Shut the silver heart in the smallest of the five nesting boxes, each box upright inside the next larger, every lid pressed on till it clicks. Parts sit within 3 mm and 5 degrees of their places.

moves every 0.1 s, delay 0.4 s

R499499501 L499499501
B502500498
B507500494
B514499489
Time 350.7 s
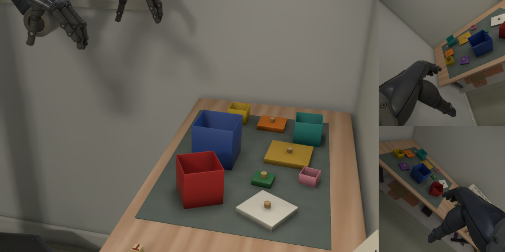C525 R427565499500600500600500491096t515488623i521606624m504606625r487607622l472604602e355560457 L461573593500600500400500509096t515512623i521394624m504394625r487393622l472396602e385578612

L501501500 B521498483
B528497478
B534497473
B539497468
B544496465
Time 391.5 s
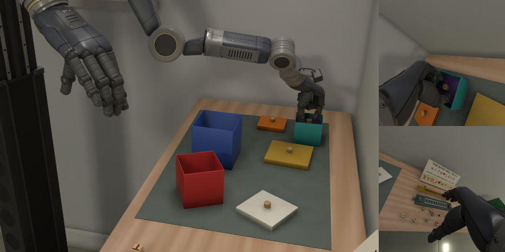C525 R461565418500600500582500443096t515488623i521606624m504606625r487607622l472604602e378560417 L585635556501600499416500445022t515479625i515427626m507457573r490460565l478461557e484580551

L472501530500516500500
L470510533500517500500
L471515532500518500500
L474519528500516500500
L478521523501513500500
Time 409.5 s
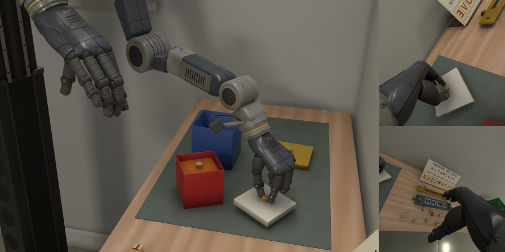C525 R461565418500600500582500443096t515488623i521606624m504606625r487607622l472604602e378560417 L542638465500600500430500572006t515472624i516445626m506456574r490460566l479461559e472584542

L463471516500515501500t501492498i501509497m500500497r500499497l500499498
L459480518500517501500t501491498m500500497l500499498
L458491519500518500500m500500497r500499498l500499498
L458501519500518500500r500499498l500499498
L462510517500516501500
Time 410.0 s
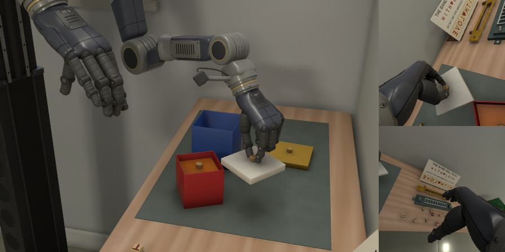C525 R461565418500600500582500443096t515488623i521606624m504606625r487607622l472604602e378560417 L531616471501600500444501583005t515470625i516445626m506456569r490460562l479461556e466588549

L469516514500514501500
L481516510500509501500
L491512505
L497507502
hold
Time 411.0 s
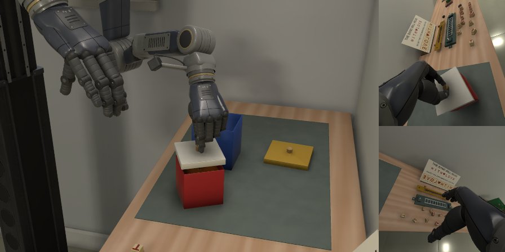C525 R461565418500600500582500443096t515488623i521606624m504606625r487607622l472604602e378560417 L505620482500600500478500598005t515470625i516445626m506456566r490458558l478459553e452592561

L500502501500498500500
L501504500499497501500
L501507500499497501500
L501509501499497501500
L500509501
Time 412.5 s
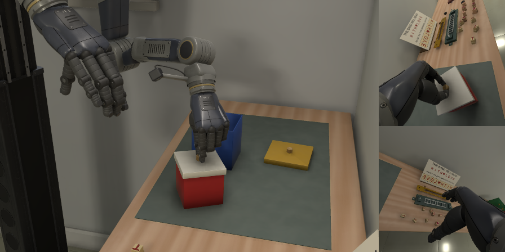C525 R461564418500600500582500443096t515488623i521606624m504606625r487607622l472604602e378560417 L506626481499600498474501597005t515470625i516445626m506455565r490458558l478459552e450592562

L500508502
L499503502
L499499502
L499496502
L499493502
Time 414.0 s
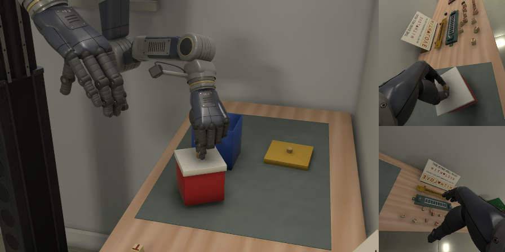C525 R461565418500600500582500443096t515488623i521606624m504606625r487607622l472604602e378560417 L506624481498600499474501597005t515470625i516445626m506455565r490458558l478459552e451592562

L500493501
L500485502
L501471505500498500500
L502461510500495500500
L504457517500490500500
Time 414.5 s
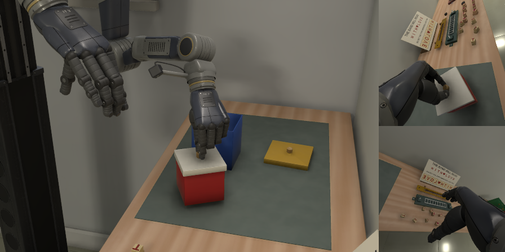C525 R461565418500600500582500443096t515488623i521606624m504606625r487607622l472604602e378560417 L506623481498600499474501597005t515470625i516445626m506455565r490458558l478459552e451592562

L506458524500485500500
L507464529501483500500
L507471530501482500500
L508478530501482500500
L508483530501482500500
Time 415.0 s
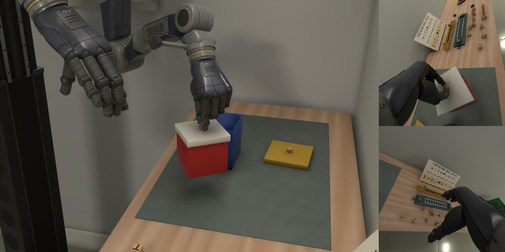C525 R461565418500600500582500443096t515488623i521606624m504606625r487607622l472604602e378560417 L508603488499600498460501592005t515470625i516445626m506455565r490458558l478459552e453592560

L508486530501482500500
L508489530501482500500
L507492530501482500500
L507494530500482500500
L508496530500482500500
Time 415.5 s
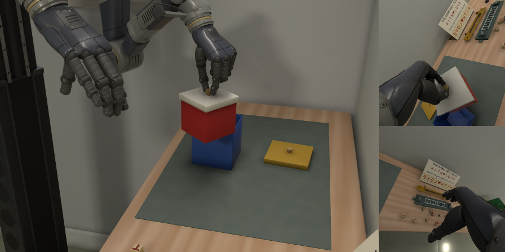C525 R461565418500600500582500443096t515488623i521606624m504606625r487607622l472604602e378560417 L512591504500600499431500572005t515470625i516445626m506455565r490458558l478459552e452592561

L508499530501482500500
L507504528501483500500
L506508524501486500500
L504510516500490500500
L501510509500495500500
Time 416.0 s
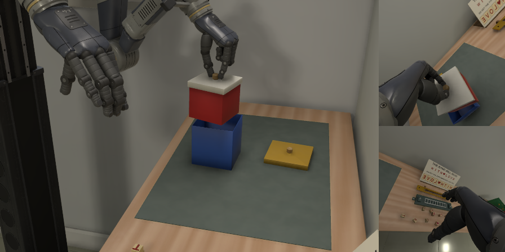C525 R461565418500600500582500443096t515488623i521606624m504606625r487607622l472604602e378560417 L517589521500600499410500544005t515470625i516445626m506455565r490458558l478459552e448592564

L500506504
hold
L499499501
hold
hold
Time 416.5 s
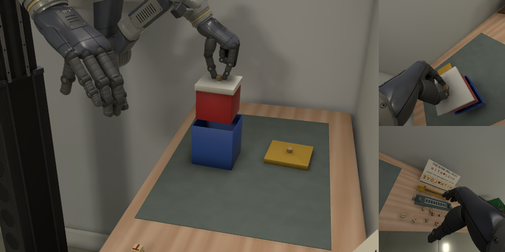C525 R461565418500600500582500443096t515488623i521606624m504606625r487607622l472604602e378560417 L519594528500600500404500529005t515470625i516445626m506455565r490458558l478459552e443592567

hold
L499503501499499500500
L499510501
L499519501499499500500
L499527501
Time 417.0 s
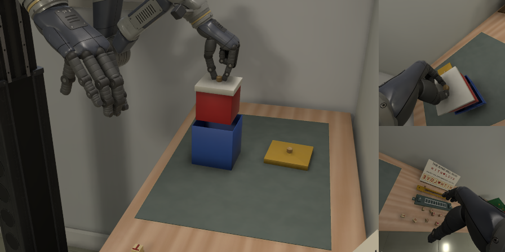C525 R461565418500600500582500443096t515488623i521606624m504606625r487607622l472604602e378560417 L519594528500600500404500529005t515470625i516445626m506455565r490458558l478459552e443592567

L499532501499500499500
L499534501
L499530501
L499523501500500500500
L499516501
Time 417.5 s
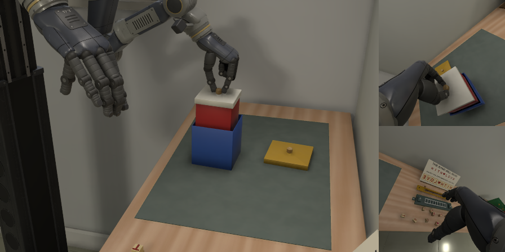C525 R461565418500600500582500443096t515488623i521606624m504606625r487607622l472604602e378560417 L519606528500600498404500528005t515470625i516445626m506455565r490458558l478459552e434591572

L499510501
L499504501
hold
hold
hold
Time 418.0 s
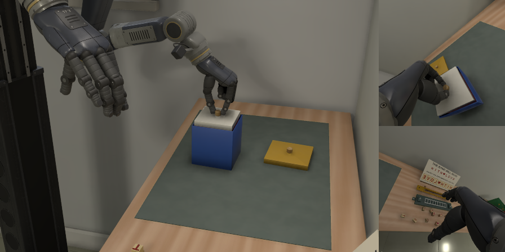C525 R461565418500600500582500443096t515488623i521606624m504606625r487607622l472604602e378560417 L519619528500600498404500528005t515470625i516445626m506455565r490458558l478459552e429590575

L500502501
L500506501
L499510501
L499512501
L499510501
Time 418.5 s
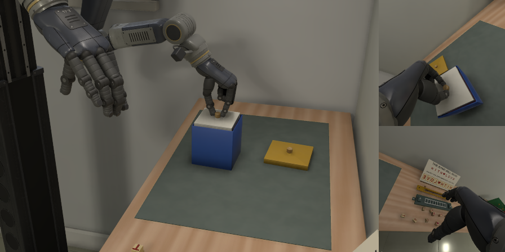C525 R461565418500600500582500443096t515488623i521606624m504606625r487607622l472604602e378560417 L519620528500600498404501528005t515470625i516445626m506455565r490458558l478459552e429589575

L499506501
hold
hold
L499500501t501493498i501506498
Lt500498499i500502499
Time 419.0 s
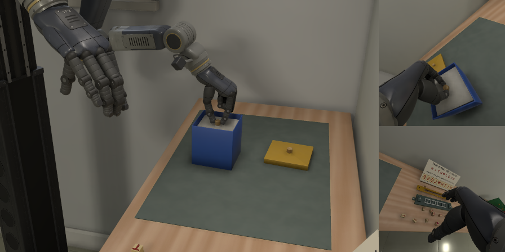C525 R461565418500600500582500443096t515488623i521606624m504606625r487607622l472604602e378560417 L519625528500600498404501528005t515470625i516445626m506455565r490458558l478459552e427589576

Lt500501500i500499500
Lt500502500i500498500
Lt500503500i500497500
Lt500504500i499496500
Lt500510500i499485499m500500502r500502503l500501502
Lt500507500m500501506r500502504l501502503
Lt500503500m500501505r500501503l501502503
Li500497500m500499504r500500502l501502503
L500499501t500498500m500500502r500500502l500500502
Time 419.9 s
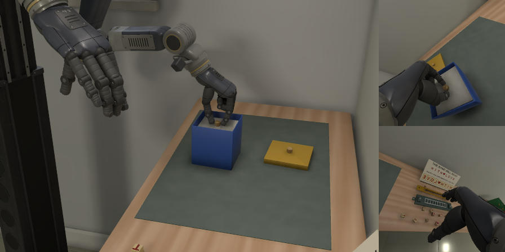C525 R461565418500600500582500443096t515488623i521606624m504606625r487607622l472604602e378560417 L519625528500600498404501528012t515475625i516440626m506455565r490458558l478459553e427589576

L500494501m500500502l500500502
L501488501m500500502r500500502
L508480501m500500502r500500502l500500502
L518475502
L532482502r500500502
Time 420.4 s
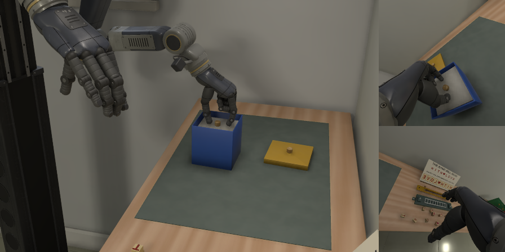C525 R461565418500600500582500443096t515488623i521606624m504606625r487607622l472604602e378560417 L519625528500600498404500528022t515479625i515428625m506455571r490459562l479461557e427589576

L544493502m500501501
L549502503501500500500
L549509503
L546515502
L544519503
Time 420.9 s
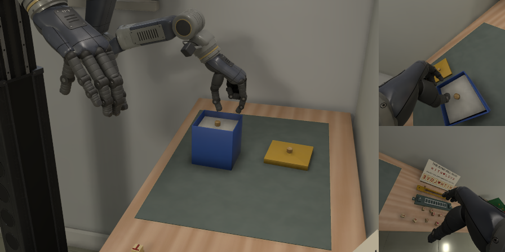C525 R461564418500600500582500443096t515488623i521606624m504606625r487607622l472604602e378560417 L530616529500600498404500528021t515478625i515428625m506456573r490459565l478461559e441592567

L541526503
L536532503
L526535502501500499500
L516534501
L507526501
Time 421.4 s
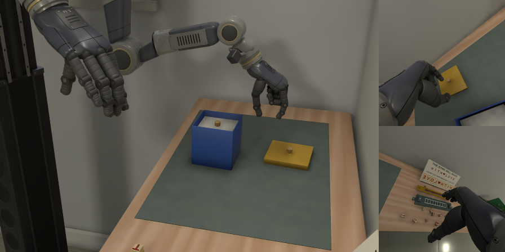C525 R461565418500600500582500443096t515488623i521606624m504606625r487607622l472604602e378560417 L556623530499600499404500528021t515478625i515428625m506457574r490459566l478461559e461590558

L501516501
L499508501
hold
hold
hold
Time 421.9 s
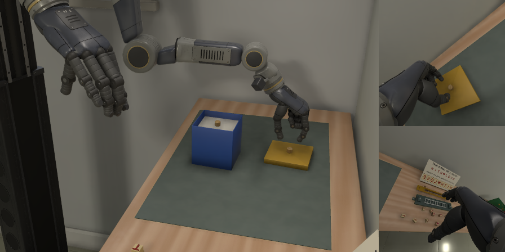C525 R461565418500600500582500443096t515488623i521606624m504606625r487607622l472604602e378560417 L567640530500600500404499528021t515478625i515428625m506457574r490459566l478461559e467589556

hold
hold
L499499500
hold
L499500500
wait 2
L501504500t500495500i500503500
L501508499t500494500i500504500
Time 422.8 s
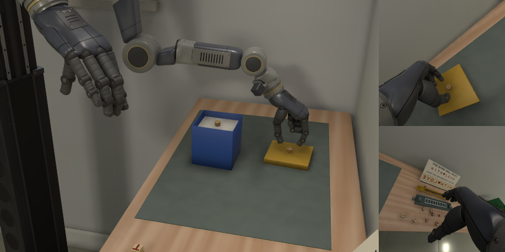C525 R461565418500600500582500443096t515488623i521606624m504606625r487607622l472604602e378560417 L567641530500600500404500528021t515478625i515428625m506457574r490459566l478461559e467589556

L501510499i500504500
L500510500t500495500i500504500
L499506501t500495500i500504500
L499502501i500504500
Lt500496500i500504500
Lt500495500i500505500
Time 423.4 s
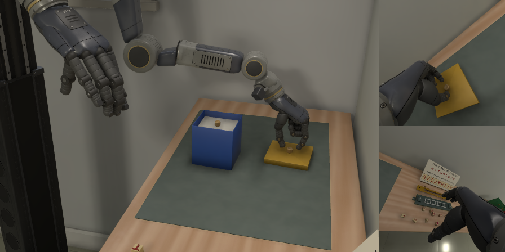C525 R461565418500600500582500443096t515488623i521606624m504606625r487607622l472604602e378560417 L568645529500600500404500528013t515473625i515432625m506457574r490459566l478461559e468588556

Lt500495500i500505500
Lt500495500i500505500
L499498501t500497499i500503499
L499493501t501493497i501507497m500500498r500500498l500499499
L499485500t501492497m500500497r500500497l501500497
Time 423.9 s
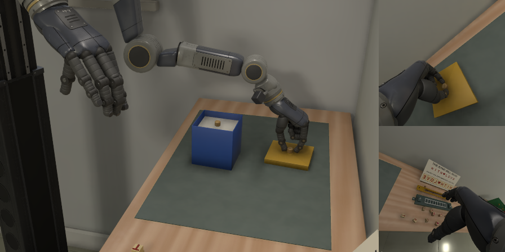C525 R461564418500600500582500443096t515488623i521606624m504606625r487607622l472604602e378560417 L568646529500600500404500528004t515467625i515438626m506457574r490459566l478461559e468588556

L495472500t501491497i501508498m500500497l501499497
L490460500m500500497r500500497
L482454500m500500497r500500497l500500498
L474453500m500500497l500500498
L466457500500499501500m500500497r499500497l500500498
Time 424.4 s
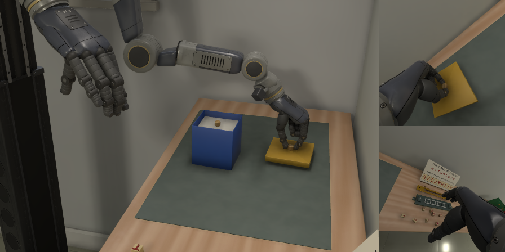C525 R461565418500600500582500443096t515488623i521606624m504606625r487607622l472604602e378560417 L567641529500600500404500528002t515465624i516439625m507457572r490459564l479461557e466589556

L461462500
L456468500500499501500t500492498m500500497r500499498l500499498
L452474500
L448482500500499500500
L447490500500498500500m500499499r499499499l500499499
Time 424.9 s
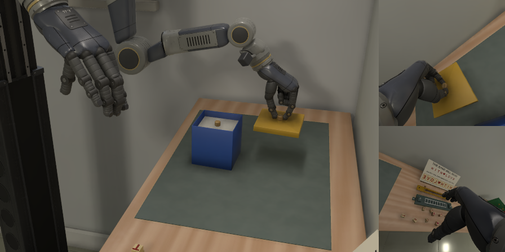C525 R461565418500600500582500443096t515488623i521606624m504606625r487607622l472604602e378560417 L554617529500600500404500527002t515465624i515439626m507456567r490460560l479460554e457591559

L452502500
L460513500500499501500
L475517500
L490515501
L498509501
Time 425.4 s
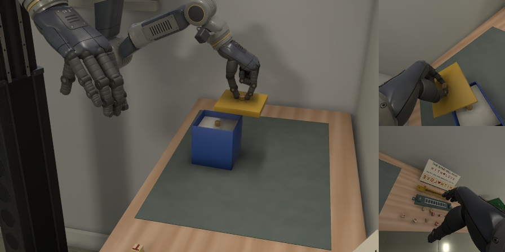C525 R461565418500600500582500443096t515488623i521606624m504606625r487607622l472604602e378560417 L527607528501600500403501525002t515465624i515439626m507456565r490458558l478459552e438592569

hold
hold
hold
hold
hold
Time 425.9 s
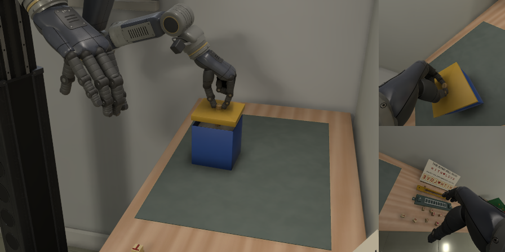C525 R461565418500600500582500443096t515488623i521606624m504606625r487607622l472604602e378560417 L518614528500600500403500524003t515465624i515439626m507455564r489458557l478459552e431590574

L499503501499500500500
L498507502498500500500
L498509503
L498510502499501499500
L498509501
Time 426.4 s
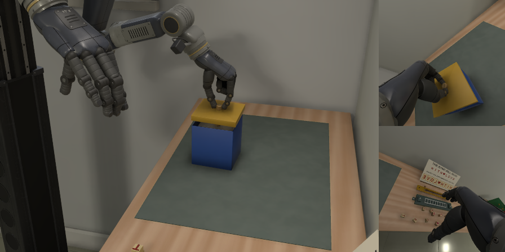C525 R461565418500600500582500443096t515488623i521606624m504606625r487607622l472604602e378560417 L518614528500600500403500524003t515465624i515439626m507455564r489458557l478459552e431590575

L499506501
L499503501
L499501501
hold
hold
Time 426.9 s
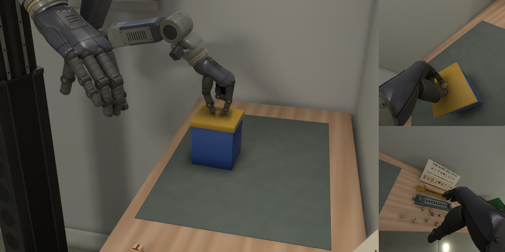C525 R461565418500600500582500443096t515488623i521606624m504606625r487607622l472604602e378560417 L518619529501600498403501525003t515465624i515439626m507455564r489458557l478459552e428589576

L500504501
L500510501
L499512501
L499514501
R501500501 L499514501
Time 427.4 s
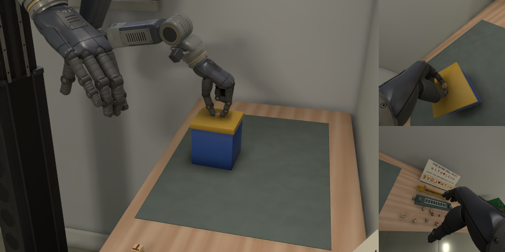C525 R461565418500600500582500443096t515488623i521606624m504606625r487607622l472604602e378560417 L518620529501600498403501525003t515465624i515439626m507455564r489458557l478459552e427589577

hold
L500509502
L500504502
L500503502
L499502501
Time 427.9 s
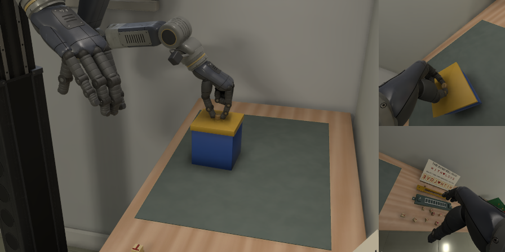C525 R460564418500600500582500443096t515488623i521606624m504606625r487607622l472604602e378560417 L518621528502600497403503525002t514465624i515439626m507455564r489458557l478459552e427589577

hold
hold
Lt501496499i501504499
Lt500501500i500501500
Lt500502500i500499500
Lt500503500i500497500
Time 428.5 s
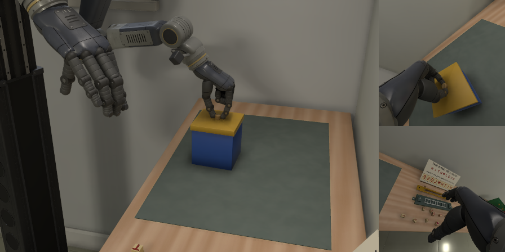C525 R461564418500600500582500443096t515488623i521606624m504606625r487607622l472604602e378560417 L518621528501600498403502525004t515466624i516439626m507455564r489458557l478459552e427589577

Lt500504500i500496500
Lt500510500i499491500m500500502r500500502l500500502
Lt500515500i499487500m500501505r500500503l501502503
Lt500516500i499486499m500500504r500501504l500501503
Lt501513500i500489499m499501506r500500504l501502503
L499501502t501509500i500496500m499500505l501502503
L499498502t501506501i500503501r500500502l501501503
L499492502i500506501m500500502r500500502
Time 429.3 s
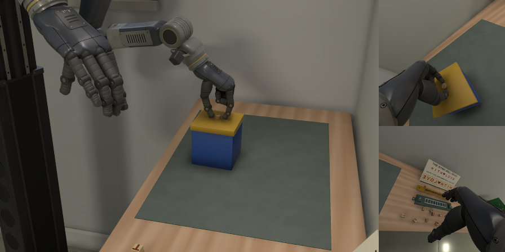C525 R461565418500600500582500443096t515488623i521606624m504606625r487607622l472604602e378560417 L518621528501600498403502525017t515475624i515429625m507456568r490458560l478460554e427589577

L498481502t500498501
L496469502t499494500r500500502l500500501
L491464505t499494500r500501501l500500501
L483465509t500496500
L482472510r500501501
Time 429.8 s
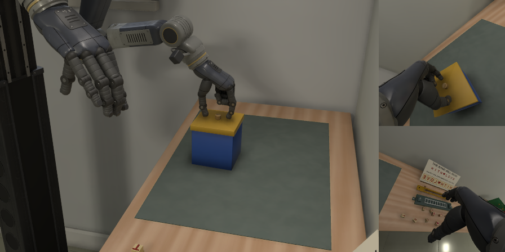C525 R461565418500600500582500443096t515488623i521606624m504606625r487607622l472604602e378560417 L518619529501600498403501525029t516486624i515426625m506456573r490459564l479461558e428589576

L486482507t500499500
L492491504
hold
hold
L500500501
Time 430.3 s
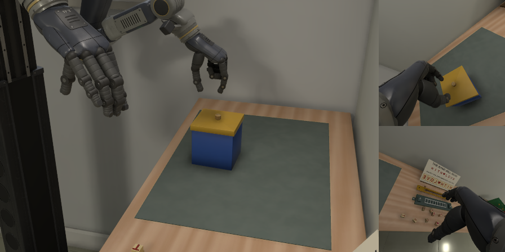C525 R461564418500600500582500443096t515488623i521606624m504606625r487607622l472604602e378560417 L511602532501600498403502525022t515479625i515427626m506457574r490460566l478461559e427589577

hold
hold
hold
L500500502
hold
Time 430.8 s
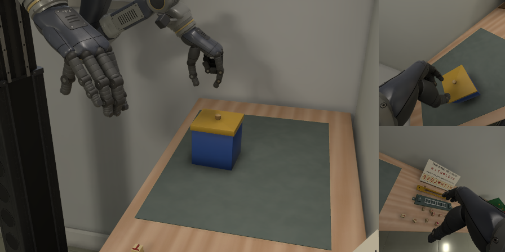C525 R461564418500600500582500443096t515488623i521606624m504606625r487607622l472604602e378560417 L510600532501600498403501525022t515479625i515427626m506457574r490460566l478461559e427589577

hold
L499500501
hold
hold
hold
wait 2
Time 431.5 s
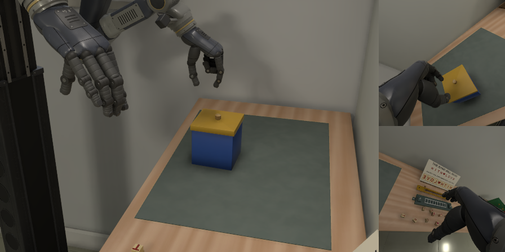C525 R461565418500600500582500443096t515488623i521606624m504606625r487607622l472604602e378560417 L510600533501600498403501525022t515479625i515427626m506457574r490460566l478461559e427589577

hold
hold
hold
hold
hold
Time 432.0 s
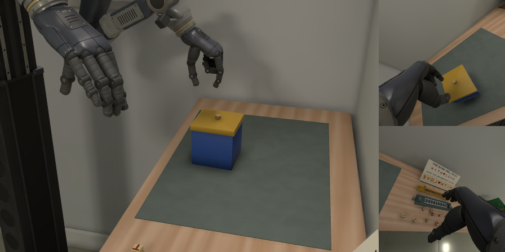C525 R461565418500600500582500443096t515488623i521606624m504606625r487607622l472604602e378560417 L510600533501600498403501525022t515479625i515427626m506457574r490460566l478461559e427589577

done
